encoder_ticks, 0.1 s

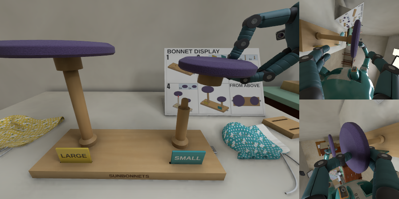R joints 101 94 -104 121 -1 26 -98, 443 -156 247, 26 87 -42, -12 -40 -91, 16, tips 0 -2 133, 12 31 147, -12 31 147. L joints 22 102 -30 97 4 65 -109, 419 328 263, 24 -94 -23, 6 -23 97, 96, tips 0 57 145, 12 -56 147, -12 -56 147. Torso joints 462. Base. Head 0 23. Camera 199 0 264, 92 0 -39, 0 -100 0
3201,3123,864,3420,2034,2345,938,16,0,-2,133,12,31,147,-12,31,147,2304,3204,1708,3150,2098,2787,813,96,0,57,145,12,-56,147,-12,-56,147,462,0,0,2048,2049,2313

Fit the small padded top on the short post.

3234,3054,853,3421,2051,2296,948,1,0,14,120,12,15,144,-12,14,144,2302,3205,1709,3151,2099,2786,812,96,0,57,145,12,-55,147,-12,-56,147,462,0,0,2048,2050,2313
